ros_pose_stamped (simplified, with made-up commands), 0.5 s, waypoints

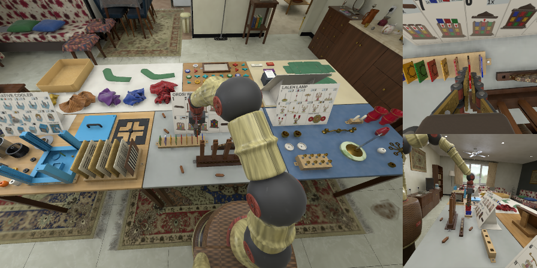R 579 227 122, 0 0 -100, 1 -100 0, 3. Base. Camera 5 197 915, 58 0 -82, 1 -100 0
pose: {position: {x: 0.5790, y: 0.2265, z: 0.1217}, orientation: {x: -1.000, y: -0.007, z: -0.002, w: 0.000}}
gripper: {position: 0.0028}
base: {forward: 0.0000, left: 0.0000, turn_left: 0.000}

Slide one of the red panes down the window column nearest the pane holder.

pose: {position: {x: 0.5279, y: 0.1989, z: 0.2376}, orientation: {x: -0.953, y: 0.302, z: 0.001, w: 0.000}}
gripper: {position: 0.0004}
base: {forward: 0.0000, left: 0.0001, turn_left: 0.000}
